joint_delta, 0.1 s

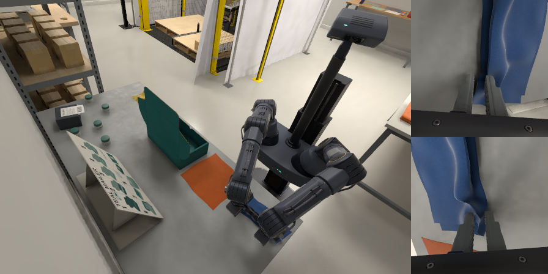R joints -29 80 -8 27 0 100 -61, 544 80 29, -37 0 -93, 93 0 -37, 14. L joints 3 56 8 59 -24 90 -79, 545 222 29, -37 0 -93, -93 0 37, 14. Torso joints 426. Base. Camera 1037 265 885, -53 -49 -69, -74 67 10

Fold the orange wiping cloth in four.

R496497498481497514502500 L497490502494501506498500 B500500500
